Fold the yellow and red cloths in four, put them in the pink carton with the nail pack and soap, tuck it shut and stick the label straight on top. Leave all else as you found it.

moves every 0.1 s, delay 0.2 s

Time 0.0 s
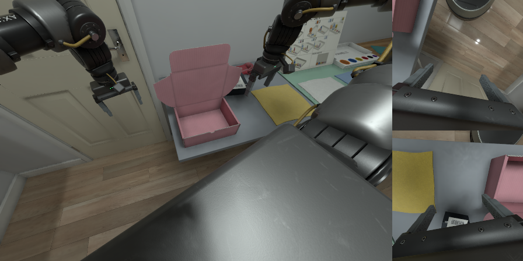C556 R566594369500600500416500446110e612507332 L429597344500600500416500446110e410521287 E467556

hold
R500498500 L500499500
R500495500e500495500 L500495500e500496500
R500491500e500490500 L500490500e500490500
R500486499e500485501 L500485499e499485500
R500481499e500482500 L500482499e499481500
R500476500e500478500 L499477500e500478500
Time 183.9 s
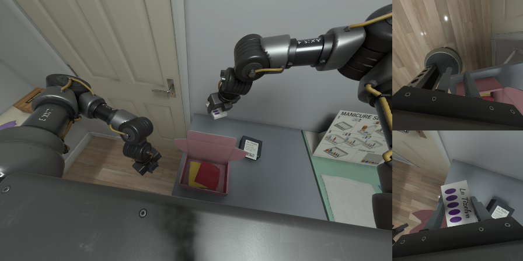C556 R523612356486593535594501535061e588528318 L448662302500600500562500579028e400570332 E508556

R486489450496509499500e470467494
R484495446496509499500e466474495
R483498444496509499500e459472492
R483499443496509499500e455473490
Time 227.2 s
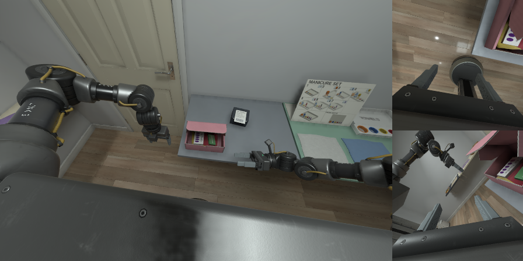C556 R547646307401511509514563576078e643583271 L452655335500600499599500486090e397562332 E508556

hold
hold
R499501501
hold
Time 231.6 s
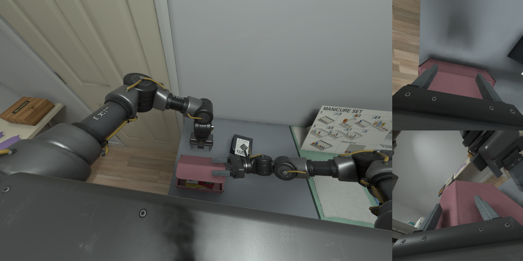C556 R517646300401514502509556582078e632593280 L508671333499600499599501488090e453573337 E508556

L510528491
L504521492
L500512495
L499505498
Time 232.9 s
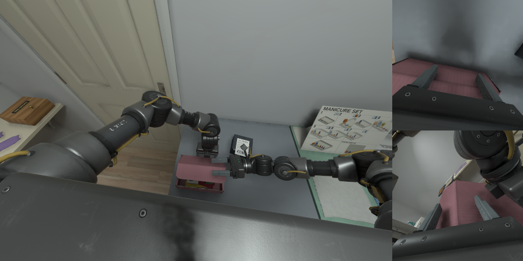C556 R518646300401514502510556582078e632593280 L515686328500600500599500488090e463585331 E508556

hold
hold
R499507493513500498490
R498515487526500497484e498507497
R498520484532501496500e497511495
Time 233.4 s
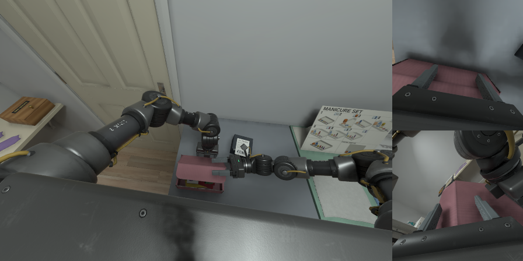C556 R518646300401514502509556582078e632593280 L515686329500600500599500488090e463585331 E508556

R498521484532500496500 Le501497501
R498521487530500496500
R499520489528500496493
R499516494524501497500
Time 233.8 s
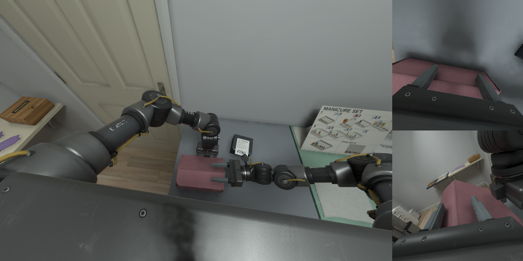C556 R517653294402517508512520597062e631596278 L515686329500600500599500488090e464584331 E508556

R500512497519500498494
R500508500515500498500
R500507502514500497500
R501507503513501498500
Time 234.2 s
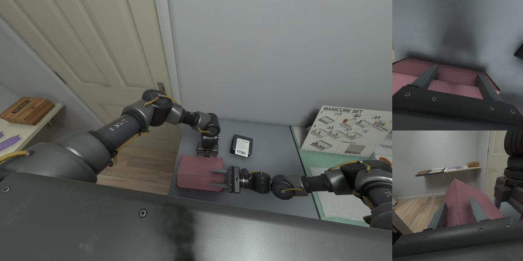C556 R517659291402517514512486598050e629602275 L515686329500600500599500488090e464584331 E508556

R501507503513501498496
R501506502511501498500
R501505503510501498500
R501507502510501498500
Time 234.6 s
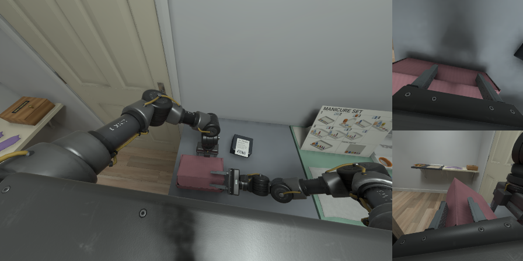C556 R516661290403516517511468594047e628604274 L515686329500600500599500489090e464584331 E508556

R500508501510501498500e494505502
R499510500510501498500e488503513
R500511500510500498500e481501523
R500512499509500499500e477502525
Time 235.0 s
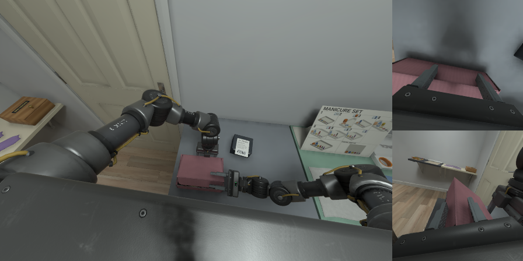C556 R516664290403515519511456589046e627606273 L515686329500600500599500489090e464584331 E508556

R500511500507501499505e478503520
R500509499502501499500
R500507499495501500513
R500506497481501502500e508503488
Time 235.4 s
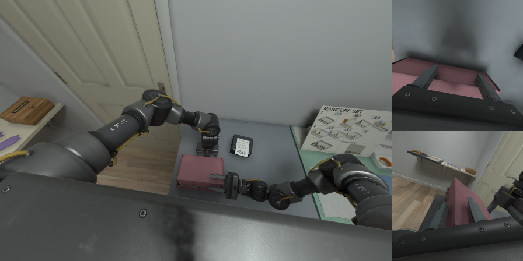C556 R516668288403514520509446583046e619606282 L515686329500600500599500489090e464584331 E508556

R499505495469500504500e515504480
R500508494465500504500e514506477
R500514493468500504500e505509483
R500516493477500502500e498509490
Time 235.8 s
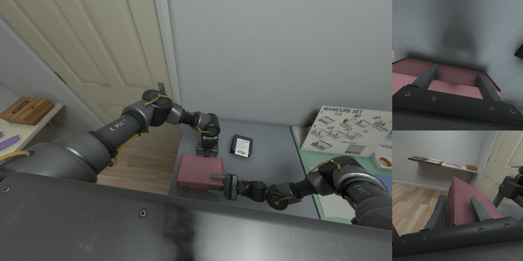C556 R516670287403516518511465593060e621608278 L515686329500600500599500488090e464584331 E508556

R499515494487500501500
R499511494
R499508493
hold
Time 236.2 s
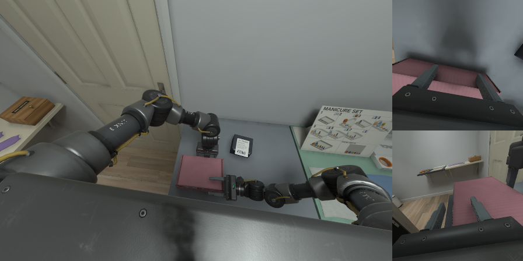C556 R516676285402517512512499599059e622611273 L515686329500600500599500488090e464584331 E508556

hold
hold
R500487500e509494497 L500485503
R502475501499500500500e517487496 L499470504500500500460
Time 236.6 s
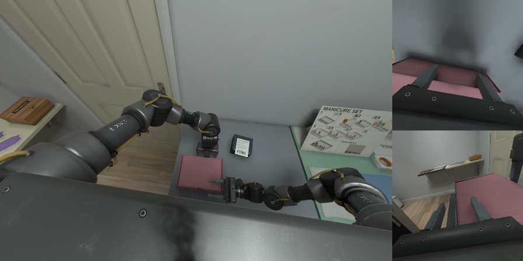C556 R516678283402517512512499599059e621613272 L515686329500600500599500488090e464584331 E508556

R511471505494502502500 L497463504500500500460
R522476509489505504500 L492467500502502499460
R536483515482509507500 L480474496508510497460
R545488519478511509500 L468480491514518495472
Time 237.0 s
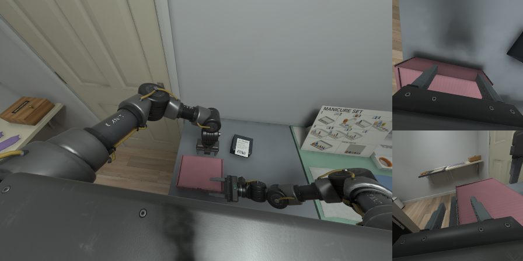C556 R517670284402517512513502599059e626609271 L515677330500600500599500488086e462578334 E508556

R550490521475512509500 L458484487517521494500
R551490522474512509500 L455485485518522493500
R551491523475512510500 L454487484518523493500
R550493523475512510470 L459488485517521494500
